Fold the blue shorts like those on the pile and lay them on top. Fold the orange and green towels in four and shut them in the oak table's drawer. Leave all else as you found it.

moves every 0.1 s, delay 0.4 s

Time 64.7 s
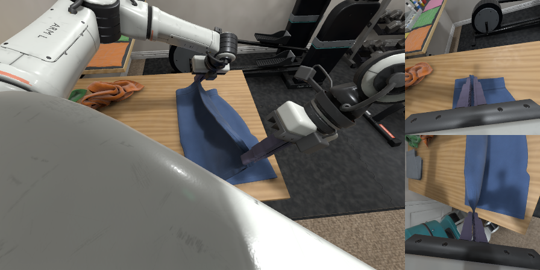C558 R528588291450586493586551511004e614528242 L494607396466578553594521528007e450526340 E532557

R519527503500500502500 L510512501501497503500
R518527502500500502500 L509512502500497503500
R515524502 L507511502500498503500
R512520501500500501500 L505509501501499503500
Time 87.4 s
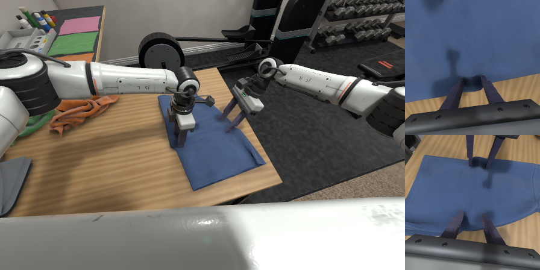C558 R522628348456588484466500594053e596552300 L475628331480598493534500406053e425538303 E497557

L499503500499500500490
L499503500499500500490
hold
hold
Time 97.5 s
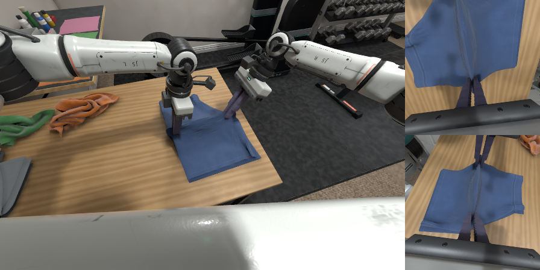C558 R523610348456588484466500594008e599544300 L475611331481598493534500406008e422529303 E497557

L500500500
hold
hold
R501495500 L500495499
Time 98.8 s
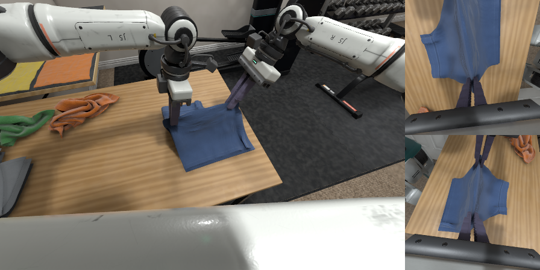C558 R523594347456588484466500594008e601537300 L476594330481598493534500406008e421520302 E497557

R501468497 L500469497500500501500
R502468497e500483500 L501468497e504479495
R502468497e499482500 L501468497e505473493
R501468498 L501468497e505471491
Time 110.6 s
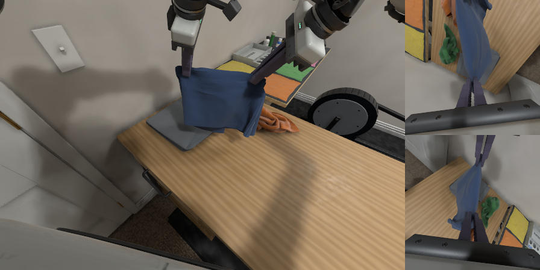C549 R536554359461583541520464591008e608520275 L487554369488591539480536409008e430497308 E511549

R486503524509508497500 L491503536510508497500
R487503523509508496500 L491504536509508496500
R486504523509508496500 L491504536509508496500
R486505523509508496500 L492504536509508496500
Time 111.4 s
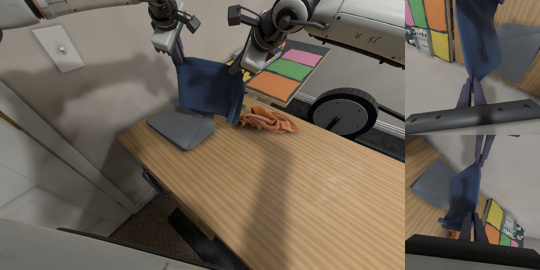C549 R523558380483570569535439571007e592518285 L478558403509578562465561429008e417508310 E511549

R486508522508508495500 L493507533508508495500
R488507519507507496500 L494506529507507496500
R490505515505505496500 L494505524506505496500
R494504511504504497500 L498503517505504497500
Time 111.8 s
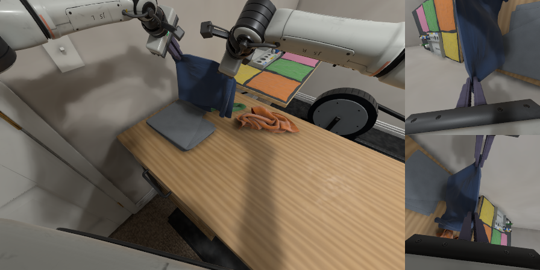C549 R517560391495562578538429559007e578520290 L475561418521569569462571441007e415516311 E511549

R495503507503503498500 L498502511504502498500
R498501503 L499500506
R500500501 L499499502501500500500
L500499500
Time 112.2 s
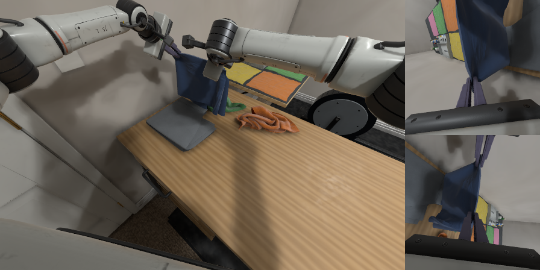C549 R512563397505556583538423551007e568522293 L472563428530562572462577449007e416522313 E511549

hold
hold
hold
hold
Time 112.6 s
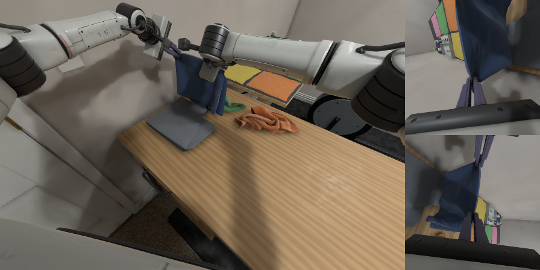C549 R511563399507555583538421548007e563523293 L472564430532560573461579452007e417525314 E511549

hold
hold
hold
hold
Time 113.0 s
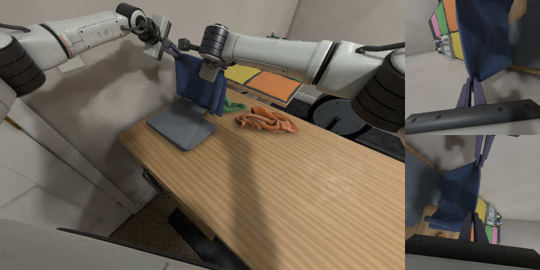C549 R511564399507555583538421548007e563523293 L472564430532560573461579452007e417525314 E511549

hold
R502499503 L502499502
R505500506501500500500 L504499505
R508501509501500499500 L507501509501500499500
R509503511501500499500 L509503511502500499500
R506508507 L507507509
R503513503 L503512504
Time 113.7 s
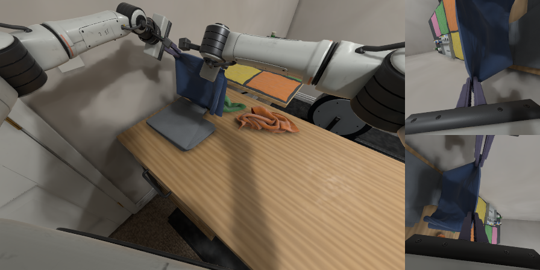C549 R512564400507554584538421548007e564523293 L473563431532560573462579452007e419525314 E511549

R501515501 L501515501
R500516500 L500516501
R500516499 L499517500
R499515498 L498515498
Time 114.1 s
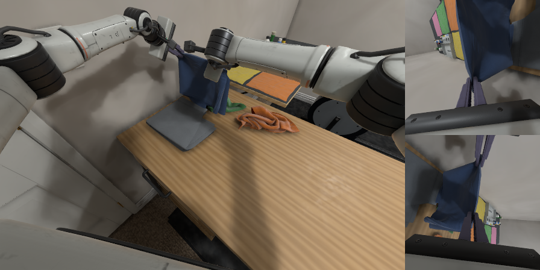C549 R515567403507554584538421548007e563526294 L476567435532559574462580453007e424528316 E511549

R497515496 L496514496500500500500
R495514494499500501500 L496514494499500500500
R496510494 L496511494
R497507495e498499501 L496507495500500501500
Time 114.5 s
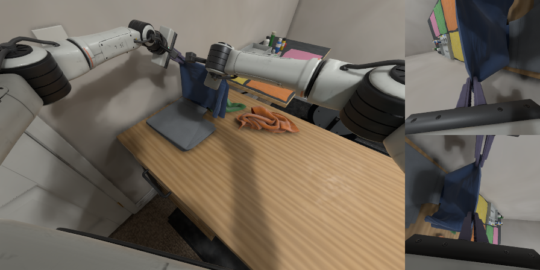C549 R515573403507554584538420547007e563528294 L476573435532559574462580453007e424530316 E511549

R499504497
hold
L500500500
R500500500
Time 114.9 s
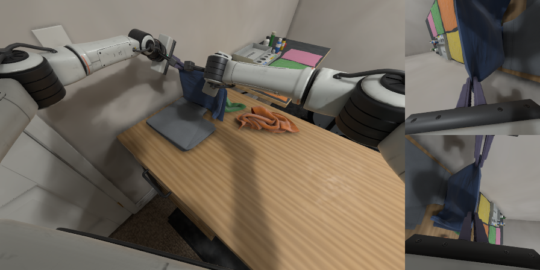C549 R513579401507554584538421548007e563531294 L474579432532560573462579452007e420532315 E511549

hold
hold
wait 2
R498500497 L498500498
R495501494 L495501495499500500500
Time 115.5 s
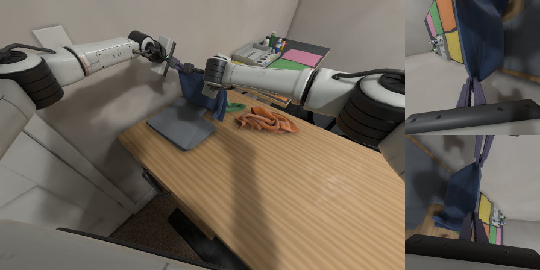C549 R513579401507554584538421548007e563531294 L474579432532560573462579452007e420532315 E511549

R493502491499501500500 L492502491
R491504489499501501500 L491503488499500501500
R489505486499500501500 L489505487e482493493
R489506485499500501500 L488506486499501501500
R488506485499500501500 L488507485
R487507485499500501500 L488507485499500501500
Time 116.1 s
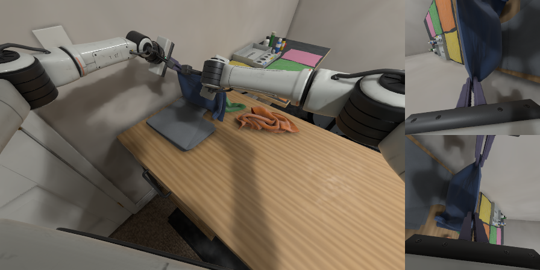C549 R511580399507555583539422548007e563531294 L472580430532561573462578451007e417532314 E511549

R488509486498500501500 L488508486
R489510486 L489509486499500501500
R489511486 L489511486499500501500
R489511486499500501500 L489511487499500501500
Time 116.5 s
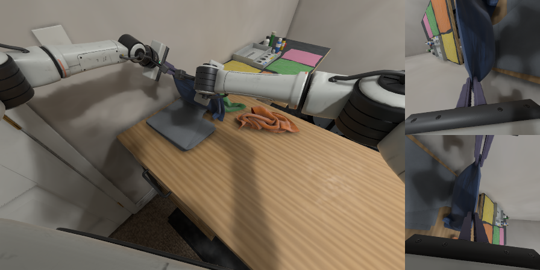C549 R506582392506556583540423550007e563531294 L467582424531562572460577451007e408530311 E511549

R490511487 L489512487499500501500
R490512488499500501500 L490513488498500501500
R490513488 L489513488
R490513487499500500500 L490513488499500501500
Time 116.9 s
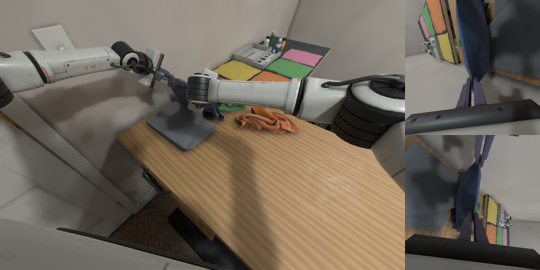C549 R501587386505558582541424551007e561532294 L462586418530563571459576449007e402530307 E511549

R490513487498500501500 L490513488499500501500
R490513488 L490512488499500501500
R490513488 L490512488
R490512487499500500500 L490513487499500501500
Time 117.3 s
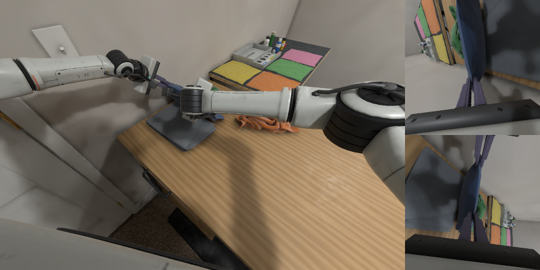C549 R497592381504559581542425552007e559535294 L457592412529565570458575448007e397531304 E511549

R490512487499500501500 L490513487
R490513487 L490512488
R490513488 L490513488499500501500
R491513488499500501500 L489513488
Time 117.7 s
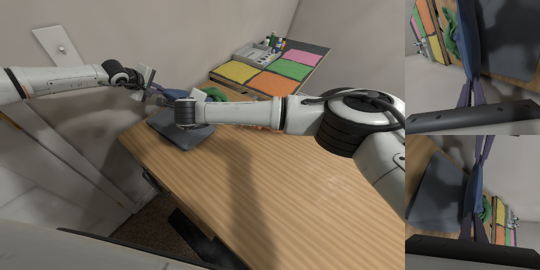C549 R492598376504560580542427553007e557538294 L453597407529566569458573447007e392532301 E511549

R491513488 L490513488
R491512488499500500500 L491513488499500501500
R491511489499500500500 L492511490
R493510491 L493509491
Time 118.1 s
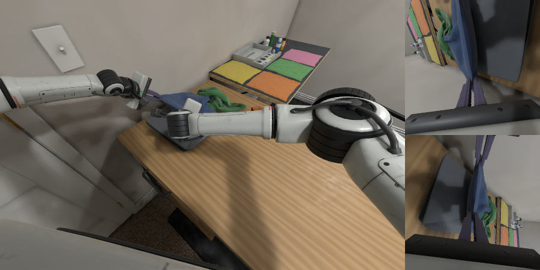C549 R488603370503561579543428554007e554541294 L449603402528568568457572446007e388534297 E511549

R496507494 L495507494
R497504496 L496504496
hold
R500501499
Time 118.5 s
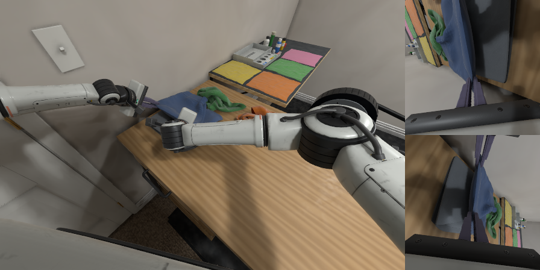C549 R484609365503562578544429555007e552544293 L445609397527569567456571445007e385536294 E511549

L500500500
hold
hold
hold
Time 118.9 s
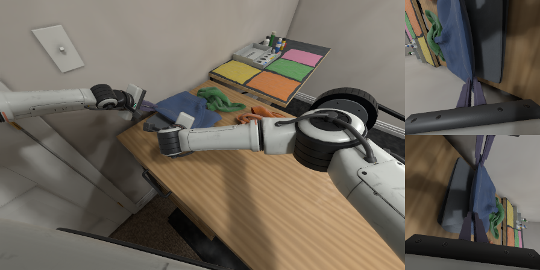C549 R483611363502562578544429555007e550546293 L443611395527569567456571445007e383537293 E511549

L500500500
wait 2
Re503511498
Re504517497
R499501499 L499501499
R497502497500500500500 L497503497
R495505494 L495505494
R494508492 L494507492
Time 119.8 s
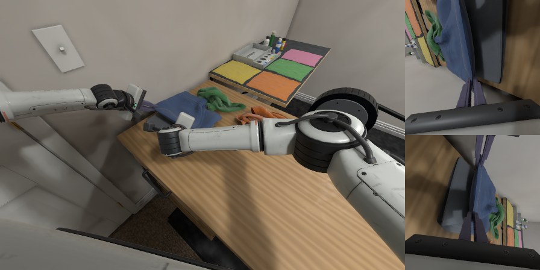C549 R483611363502562578544429555007e551548292 L443611395527569567456571445007e383537293 E511549

R493509491 L493509492
R493509491 L493509491
R493509491 L493509491
R493509491 L492509491
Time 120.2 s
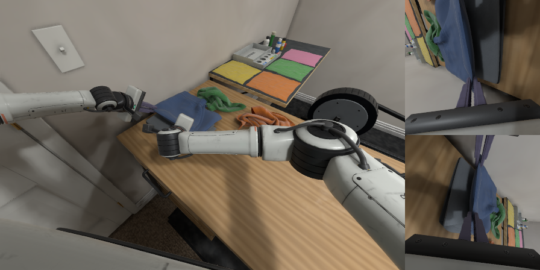C549 R482612362502562578544429555007e551551292 L442612393527569567456571445007e383537292 E511549

R494508492 L493508492
R495506494 L495506494
R497503496 L497504497499500500505
R498501498500500500515 L499502499499500500515
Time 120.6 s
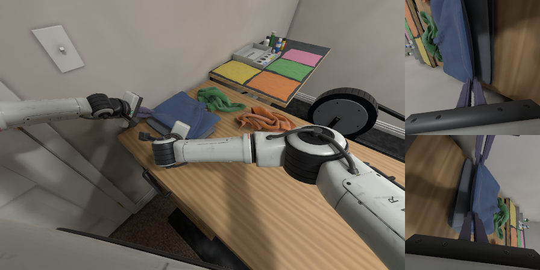C549 R478617358502562578544429555007e547554290 L439616389527569567456571445007e380539288 E511549

L500500500
hold
hold
hold
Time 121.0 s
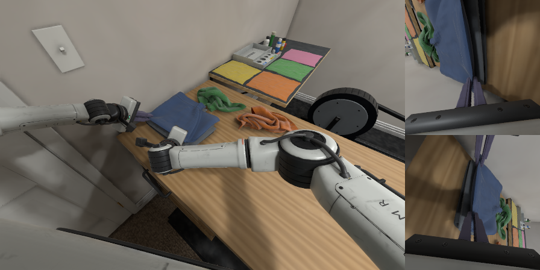C549 R477619356502562578544429555007e546555290 L437619387527569567456571445007e379540287 E511549

hold
R501500500500500500507 L500500500500500500507
hold
hold
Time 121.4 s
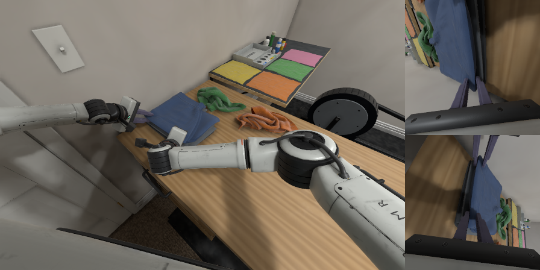C549 R476619356502562578544429555022e545555290 L437619387527569567456571445022e379540287 E511549

hold
hold
R498499499499500501500 L499499498499500501500
R497498496497500503500 L497498496498500502500e500493501
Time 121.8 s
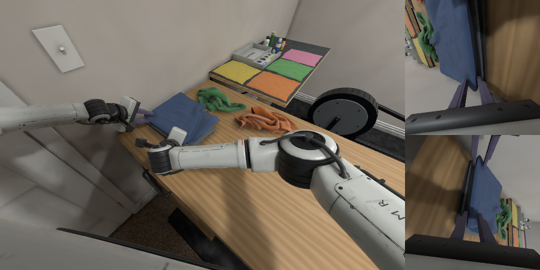C549 R477619355502562578544429555029e546555290 L437619387527569567456571445029e379540287 E511549

R495497492495500504500 L495497493496500504500
R493496490493500505500 L493496490493500506500
R491495489493500506500 L491496488492500506500
R491495488493500506500 L491495488492500506500
R492496489493500505500 L492496489493500506500
R493497491494500504500 L494496491494500504500
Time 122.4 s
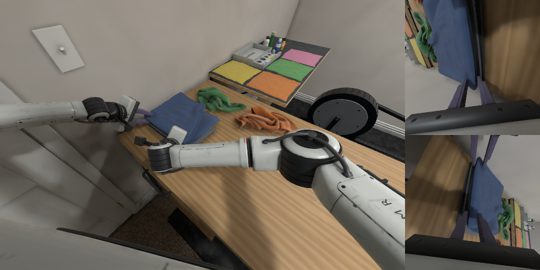C549 R475618353500567575547434559029e547555290 L435618385524573564453566442029e378536287 E511549

R496495494495500504500 L496494493495500503500
R498489495495500504500 L499489494495500504500
R500481494493500506500 L501482494493500506500
R501475492491500508500 L502475492491500508500
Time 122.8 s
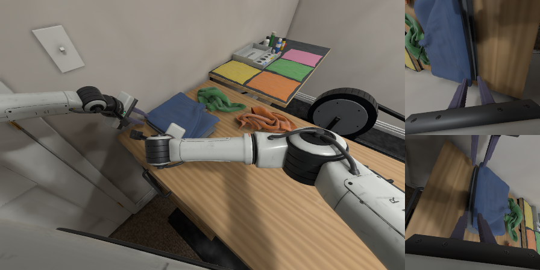C549 R472616349494573568551444565029e548554291 L432616380518581556448556435029e378534287 E511549

R502472490489500509500 L503471491489500509500
R504472489487500510500 L504471490487500510500e518480518
R504479492490500508500 L503479492490500508500
R503491497 L501491496495500504500
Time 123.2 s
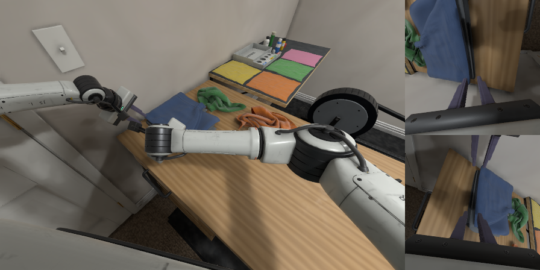C549 R470610346488579560556456570029e554551292 L431610377511587547444545430029e380530289 E511549

R500499499
hold
hold
hold
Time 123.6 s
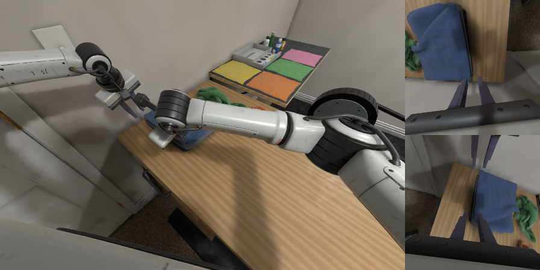C549 R472600342478585548560473575029e559549293 L433600373501594534440528425029e384524293 E511549

hold
L501501500
hold
hold
R501499500499501500500 L501499500499499500500
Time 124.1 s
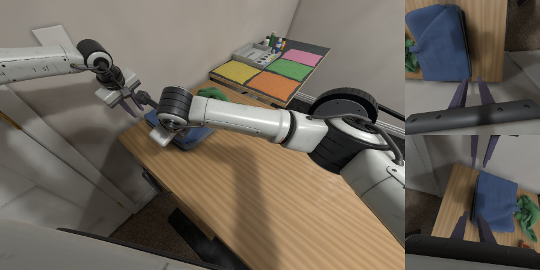C549 R472600342478585548560474575029e560549293 L432600373500594533440526425029e385524294 E511549

R508492497497507502500 L505492497497494498500
R516485494496514503500 L509484495494489495500
R523483492495517503500 L512481495493487494500
R527483492495517503500 L515483496493486494500
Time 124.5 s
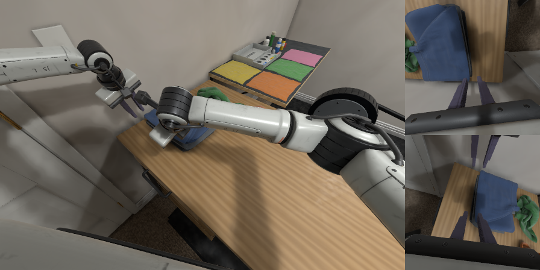C549 R472600342478585547561474575029e560549293 L433600373500595532440526424029e386524294 E511549

R533484494495516503500 L517485497492486495500
R536486495495516503500 L518485499492486495500
R539487496494517503500 L519486500493486494500
R540488496494517503500 L520488501493486494500
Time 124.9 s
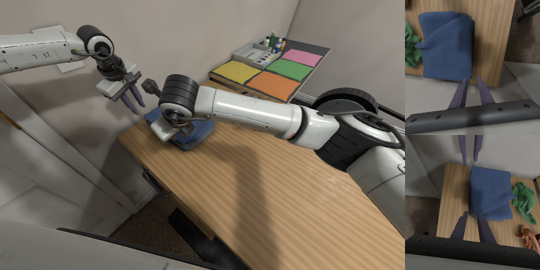C549 R479594339483587546575481563029e562547293 L437594371502597525455523414029e388522296 E511549

R541490497495517503500 L521489502493487494500
R542492498495517503500 L521490502492487494500
R542493499495516503500 L521490502492486494500
R540494500495516503500e525496492 L521490503493486494500
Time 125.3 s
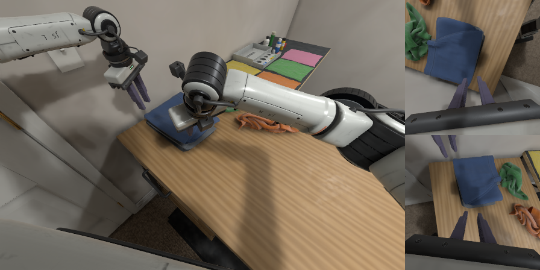C549 R498587337491590542591491541029e575546291 L446587371507599513479514403029e396519302 E511549

R538496500495516503500e525488492 L520491504495486494500
R536496502496514502505e525486491 L519491505497485495505
R535497503498512501500 L519491506500484495500
R535498504499512500507 L519491507502483496507
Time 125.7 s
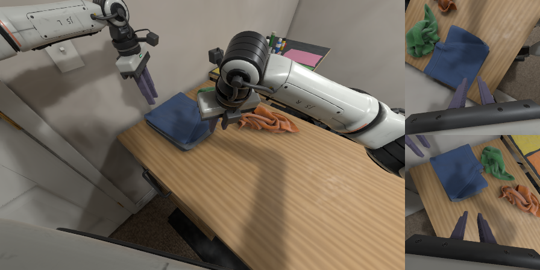C549 R514584336495593538598497520029e583546289 L454583372513599505497505400029e402518306 E511549

R536498506500511499500 L519492507503483496500e502492499
R536497507500511499503 L519492508503483496503
R536497508500511500500 L519492509503483495500
R536498509500511500503 L519492509503483495503
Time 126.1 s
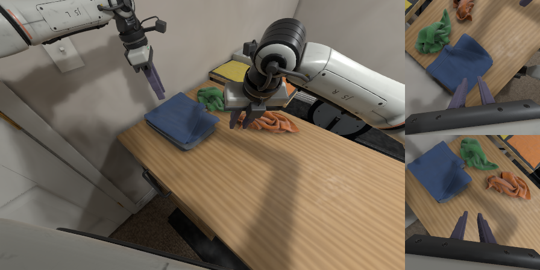C549 R529582337499594534600501500034e594541285 L463579374520598505521501402036e407517308 E511549

R537499510500511499500 L519493510503483496500
R537499510500511499503 L520493510502483496503
R537498511500511500500 L520494510502483496500
R537499512500511500503 L519494511503483496503
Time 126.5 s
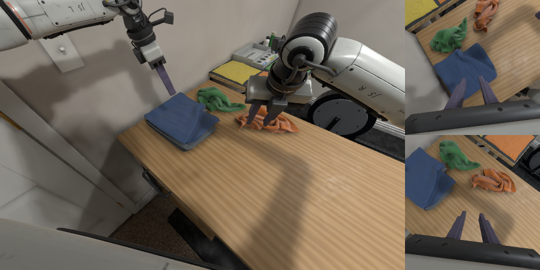C549 R547581341506594533598501481042e603541280 L472575378524596517548503413042e409514309 E511549

R537499514501510500500 L520494512503484496500
R537499514501510500500 L520495512503484496500
R533499513500510499500 L517496511503485496500
R526499511500508499503 L512497509502488497503
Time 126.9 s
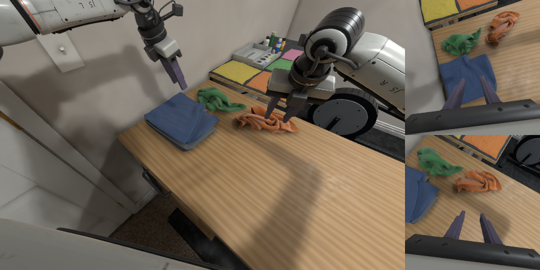C549 R563581346512594531594500465048e608540276 L481572383524594526569502428048e414512310 E511549

R517500508500505500500 L509498507501492498500
R513500505500504500500 L506499505501494498500
R507500503 L504500502
hold
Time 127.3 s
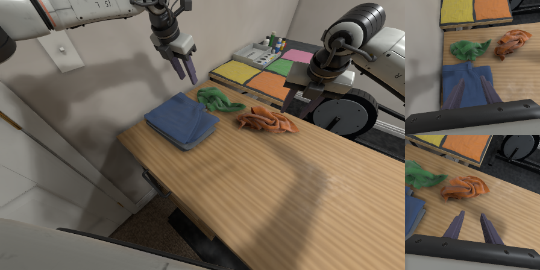C549 R577580351516594530588500452051e610539274 L488570387522591534583501445051e420510311 E511549

hold
hold
R502500498501497498500 L501500499
R505500496501494497500
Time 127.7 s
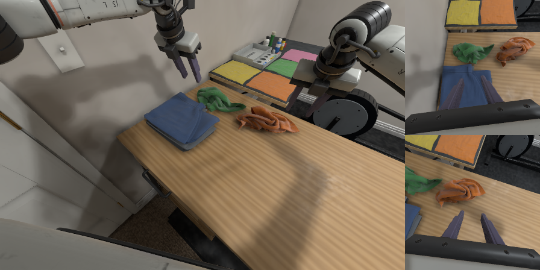C549 R581580353517594529586500449051e610539274 L490570389522591536586500449051e421510312 E511549

R509500494501491495500 L502500499501500500500
R512501493501489493497 L504500498
R513501492501487492500 L504501498501499499500
R514501492501485492500 L505501498502499499500
R514501494501485492500 L506502498
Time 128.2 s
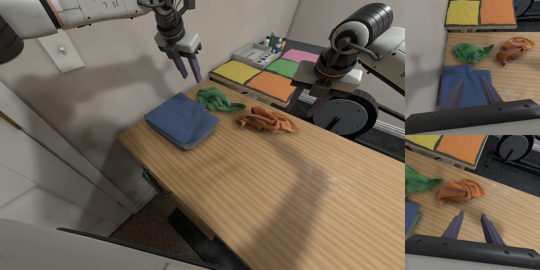C549 R582580352518593531589498455051e613539272 L490570389522591536586500449051e421510312 E511549

R514502495501485491500 L507502497501500499500
R513503496501485491500 L508503497501500499500
R512503497501485492500 L508503498
R511503498501485492500 L509503498501500499500
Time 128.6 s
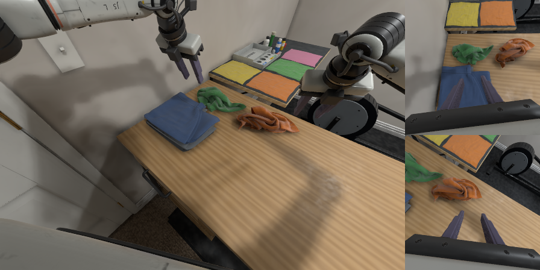C549 R587581349522590537595489471049e617539267 L492570388522590538586500450051e421510311 E511549

R511504499501485491497 L509504497502499499497e503496499
R510504500501484491500 L510504497
R510504500501484492500 L512503497501500499500
R510505501502485492500 L512504497501500499500
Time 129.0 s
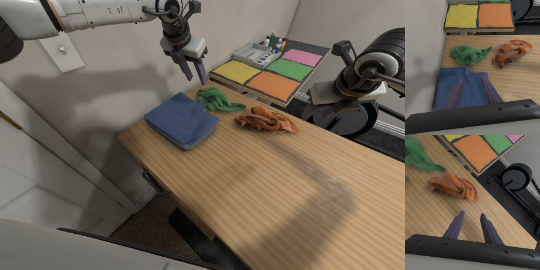C549 R593582347524587543597476493048e622539260 L495571387523589540586500450051e422510312 E511549

R508506502502485491500 L511506497
R508506503501485491500 L512506497502500499500
R508507503501485492497 L513506497
R508507504501485492500 L513507497
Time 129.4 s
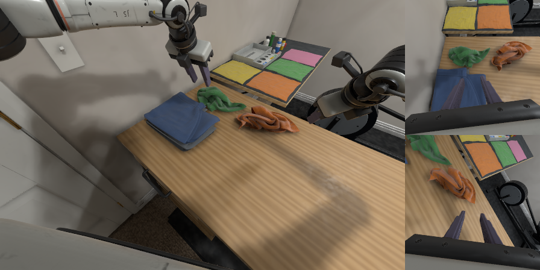C549 R598583347524583551592464515045e626540254 L500573386524588542587500451048e424509312 E511549

R507508504501485491500 L514508497501499499500
R507508505502485491500 L514508497502499499500
R507508505502484492500 L514508497
R507509506501484492500 L515508497501500499500
